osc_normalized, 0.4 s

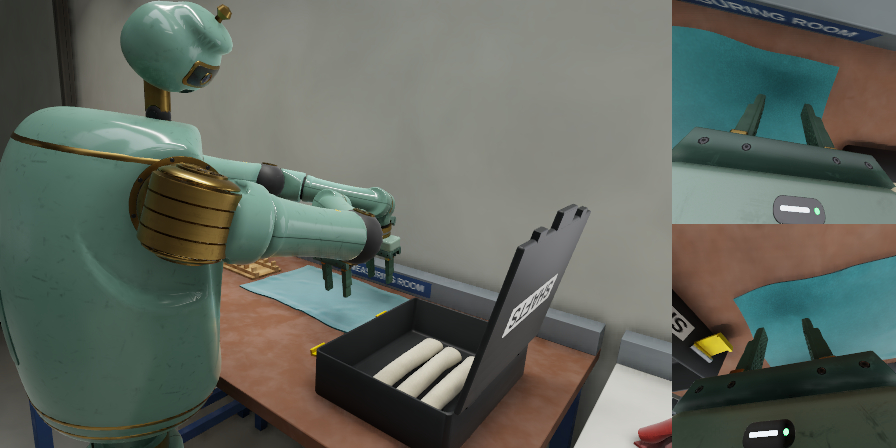R 488 135 87, 16 4 -99, -31 95 -1, 49. L 655 195 77, 16 6 -99, 31 -95 -1, 51. Base. Camera -42 -776 509, 48 84 -24, 87 -48 4

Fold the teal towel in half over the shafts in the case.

[0.007, 0.041, -0.031, 0.003, -0.003, -0.006, 0.11, 0.000, 0.000, 0.000, 0.000, 0.000, 0.000, 0.07, 0.000, 0.000, 0.000]
